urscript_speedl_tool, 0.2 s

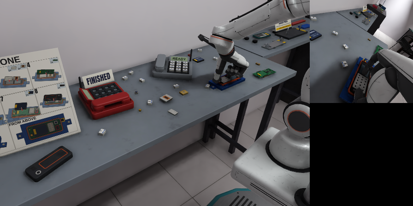R 339 598 1075, -7 99 9, 80 0 60, 30, tips 24 32 154, 23 102 157, 9 64 89, -14 60 79, -33 59 73. Base. Camera 616, 1 56 83, 100 -2 0

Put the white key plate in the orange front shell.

speedl(in_tool([0.005, -0.002, -0.040, 0.00, 0.00, 0.00]), a=5)
rq_move(194)
set_thumb([0.000, 0.000, 0.000])
set_index([0.000, 0.000, 0.000])
set_middle([0.000, 0.000, 0.000])
set_ring([-0.006, 0.000, 0.000])
set_little([0.000, 0.000, 0.000])
set_base([0.000, 0.000, 0.00])
